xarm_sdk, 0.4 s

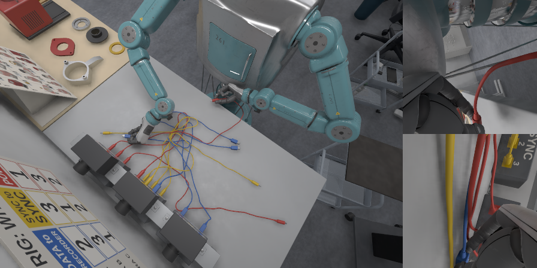R 602 -155 12, 45 -70 -56, 84 55 -1, 5, tips 13 30 125, 16 58 126, 7 43 74. L 220 31 43, 66 -52 -55, 62 78 0, 1, tips 15 -36 124, 17 -59 125, 6 -45 63. Base. Camera 658 250 809, -31 -20 -93, -62 78 4
right.set_servo_cartesian([601.8, -154.7, 11.6, -179.2, 56.2, 123.8])
right.set_gripper_position(46)
right.move_thumb(13.5, 30.4, 124.9)
right.move_index(15.7, 57.9, 126.1)
right.move_middle(6.6, 43.3, 74.2)
left.set_servo_cartesian([220.4, 31.2, 43.1, 179.5, 56.9, 140.9])
left.set_gripper_position(8)
left.move_thumb(15.4, -36.4, 124.0)
left.move_index(16.6, -59.3, 124.9)
left.move_middle(6.1, -45.3, 62.7)
base.move(0.0, 0.0, 0.0)

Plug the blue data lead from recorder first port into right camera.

right.set_servo_cartesian([602.2, -156.2, 10.2, -179.2, 56.1, 123.8])
right.set_gripper_position(0)
right.move_thumb(17.5, 60.2, 114.2)
right.move_index(21.0, 30.0, 114.1)
right.move_middle(6.6, 43.3, 71.2)
left.set_servo_cartesian([220.6, 31.1, 43.0, 179.5, 56.9, 140.9])
left.set_gripper_position(0)
left.move_thumb(16.4, -44.7, 121.3)
left.move_index(17.2, -50.8, 122.1)
left.move_middle(6.1, -45.3, 62.9)
base.move(0.0, 0.1, 0.0)
